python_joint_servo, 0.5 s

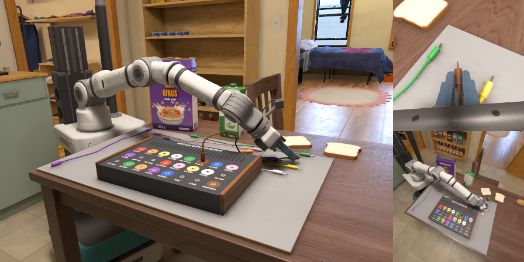R joints -10 69 40 47 43 109, 897 266 36, 45 59 -67, 80 -60 1, 10. Torso joints 341. Base. Camera 1381 -498 392, -74 61 -30, 64 77 -3
arm.servo_j([-0.180, 1.203, 0.692, 0.823, 0.752, 1.905])
arm.gripper.move(0.010)
torso.move(0.341)
base.move(0.000, 0.000, 0.000)

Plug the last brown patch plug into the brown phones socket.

arm.servo_j([-0.084, 0.911, 1.083, 0.888, 0.774, 1.309])
arm.gripper.move(0.000)
